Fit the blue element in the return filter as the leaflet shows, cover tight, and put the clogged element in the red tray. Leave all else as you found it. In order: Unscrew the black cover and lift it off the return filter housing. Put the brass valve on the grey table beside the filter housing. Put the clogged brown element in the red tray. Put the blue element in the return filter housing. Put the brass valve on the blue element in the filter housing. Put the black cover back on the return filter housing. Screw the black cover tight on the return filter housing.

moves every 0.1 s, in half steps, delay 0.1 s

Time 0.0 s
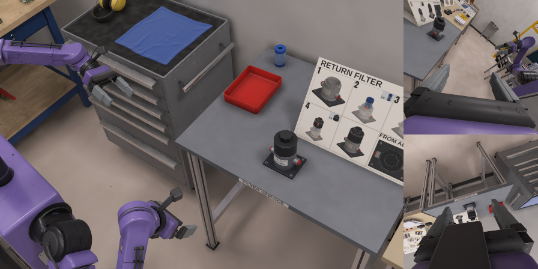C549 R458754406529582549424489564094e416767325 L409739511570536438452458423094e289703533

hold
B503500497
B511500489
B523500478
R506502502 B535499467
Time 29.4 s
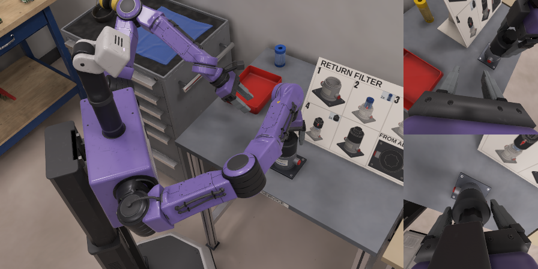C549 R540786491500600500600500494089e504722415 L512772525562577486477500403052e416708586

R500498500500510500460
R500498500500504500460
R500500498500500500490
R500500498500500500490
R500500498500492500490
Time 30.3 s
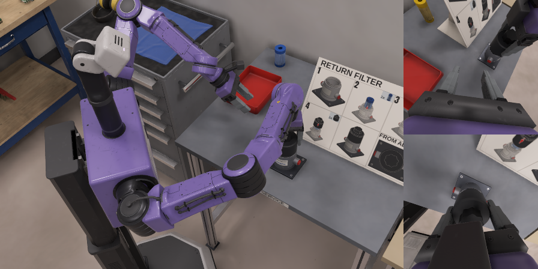C549 R540786491500600500600500502077e504722415 L512772525562577486477500403052e416708586

R500498500500356500500
R500498498500354500500
R500498498500354500500
R502496498500354500500
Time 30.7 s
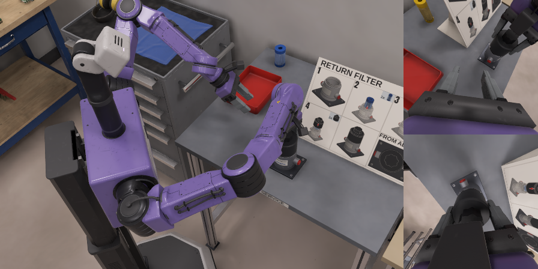C549 R540786491500600500566500576077e504721415 L512772525562577486477500403052e416708586

R502496500500354500500
R502496500500354500500
R502496500500352500500
R502496500500352500500
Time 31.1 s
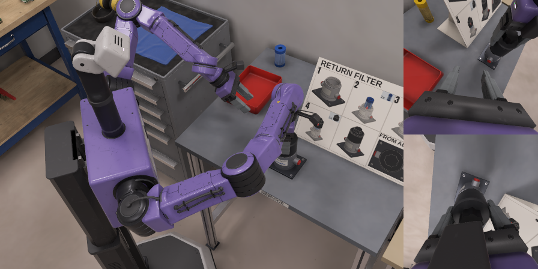C549 R540786491500600500504500600077e503721415 L512772525562577486477500403052e416708586

R502496500500352500500
R502496500500354500500
R502496500500354500500
R502494500500354498500
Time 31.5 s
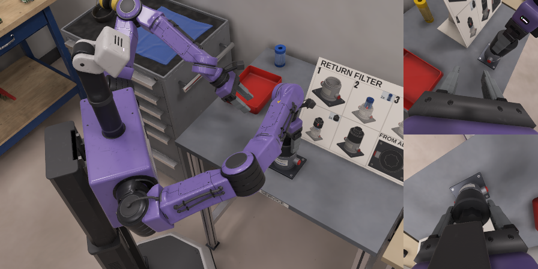C549 R540786491500600500426500567077e503720416 L512772525562577486477500403052e416708586

R502494500500352498500
R502494500500352498500
R500494502500352498500
R500494502500354498500
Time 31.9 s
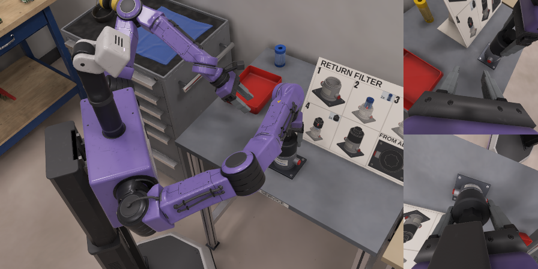C549 R540786491500600500400500506077e503720416 L512772525562577486477500403052e416708586

R500494502500354498500
R500494502500354498500
R500492502500352500500
R500492502500352500500
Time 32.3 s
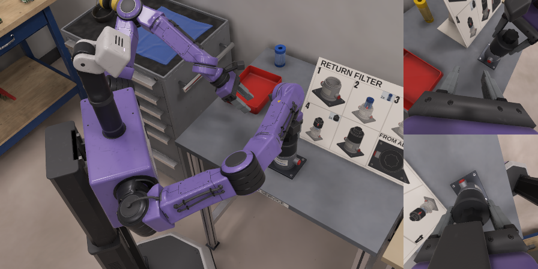C549 R540786491500600500424500435077e503720416 L512772525562577486477500403052e416708586

R500492502500352500500
R500492500500360500500
R500492500502396500500
hold
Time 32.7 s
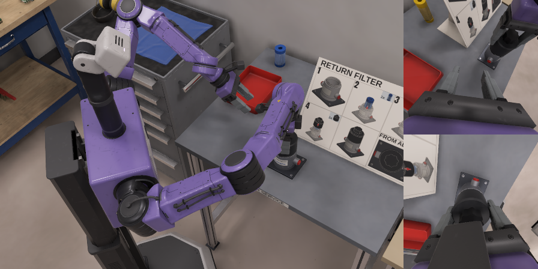C549 R540786491500600500491500400077e503719416 L512772525562577486477500403052e416708586

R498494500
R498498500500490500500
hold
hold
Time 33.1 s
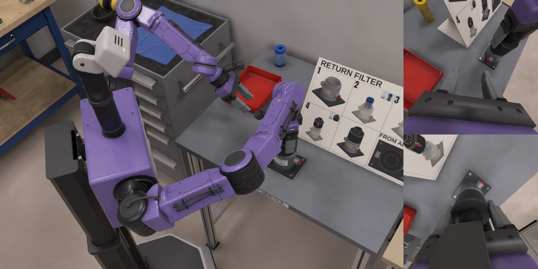C549 R540785491500600500518500402077e503719416 L512772525562577486477500403052e416708586

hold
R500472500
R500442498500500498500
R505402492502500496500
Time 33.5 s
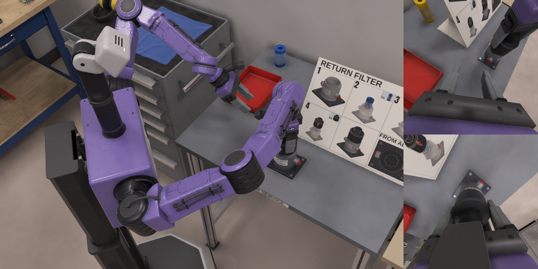C549 R540784491500600500518500402077e503719416 L512772525562577486477500403052e416708586

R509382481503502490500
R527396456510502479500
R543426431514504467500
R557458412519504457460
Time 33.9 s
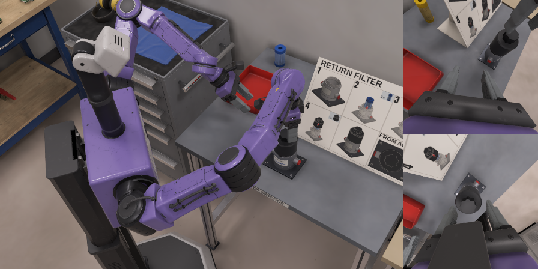C549 R542768488507600503518502402067e500711413 L512772525562577485477500403052e416708586

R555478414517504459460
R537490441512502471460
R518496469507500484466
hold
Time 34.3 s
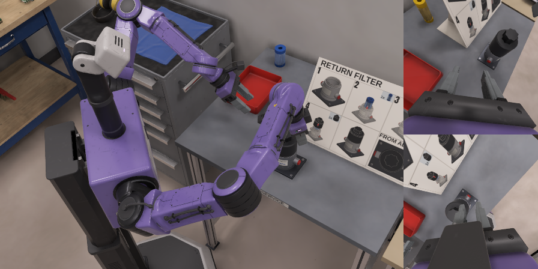C549 R550764475526596511517507402010e499709395 L512772525562577486477500403052e416708586

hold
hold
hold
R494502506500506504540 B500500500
